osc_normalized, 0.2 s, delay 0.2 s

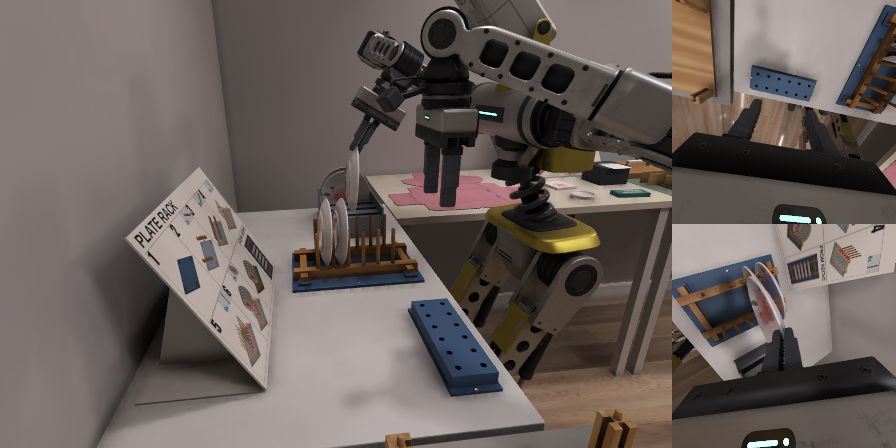R 419 -23 294, 51 -7 -86, 85 -11 52, 3. L 378 331 283, 1 0 -100, -8 -100 0, 61. Base. Camera 627 855 447, -16 -92 -35, -98 19 -3

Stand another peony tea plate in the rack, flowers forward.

[0.002, 0.023, -0.064, 0.000, 0.000, 0.000, 0.99, 0.000, 0.000, 0.000, 0.000, 0.000, 0.000, -0.11, 0.000, 0.000, 0.000]
